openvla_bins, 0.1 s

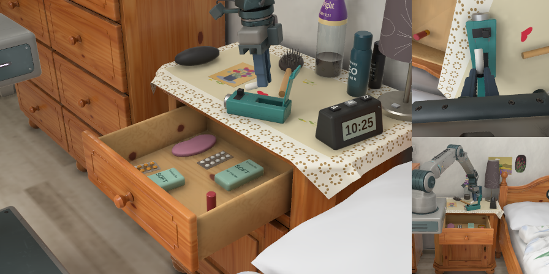R 120 -120 1173, 15 88 44, 41 -47 79, 12. Camera 734, -2 -86 -50

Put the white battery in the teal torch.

128 128 128 128 128 128 0
